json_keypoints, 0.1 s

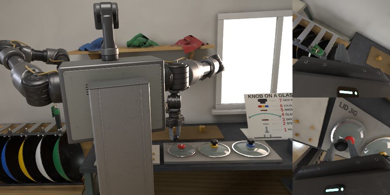R 364 -360 911, 0 0 -100, 36 -93 0, 39. L 632 200 1168, 70 1 -71, 1 -100 0, 0. Base. Camera -861 88 1497, 94 -22 -26, -24 -97 -5
{"right": {"points": [364.6, -360.4, 1030.8, 353.7, -332.8, 910.9, 374.9, -387.3, 910.7]}, "left": {"points": [547.3, 199.3, 1253.5, 631.7, 190.1, 1168.2, 631.6, 210.1, 1168.3]}, "base": [0.0, 0.0, 0.000]}

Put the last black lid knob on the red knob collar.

{"right": {"points": [356.1, -387.0, 1019.6, 351.5, -378.6, 899.5, 360.7, -396.8, 899.7]}, "left": {"points": [547.6, 200.0, 1253.3, 632.0, 190.6, 1167.9, 631.9, 211.0, 1168.0]}}
